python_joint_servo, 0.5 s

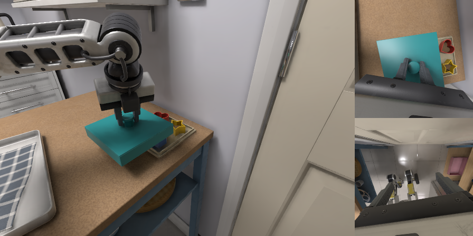R joints 149 52 -122 110 -52 96 -128, 354 -236 182, 0 0 -100, -2 -100 0, 110. L joints 125 66 -108 123 -93 102 -74, 393 326 96, 23 31 -92, 81 -59 0, 29. Torso joints 230. Base. Head 28 31. Camera 120 42 326, 76 40 -52, 47 -88 0
right.servo_j([2.608, 0.902, -2.126, 1.922, -0.915, 1.674, -2.242])
right.gripper.move(0.110)
left.servo_j([2.184, 1.150, -1.885, 2.142, -1.615, 1.776, -1.292])
left.gripper.move(0.029)
torso.move(0.230)
base.move(0.000, 0.000, 0.000)
head.move(0.485, 0.548)

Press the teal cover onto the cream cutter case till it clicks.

right.servo_j([2.608, 0.903, -2.126, 1.923, -0.915, 1.674, -2.242])
left.servo_j([2.100, 0.977, -1.875, 1.922, -1.638, 1.710, -1.331])
left.gripper.move(0.015)
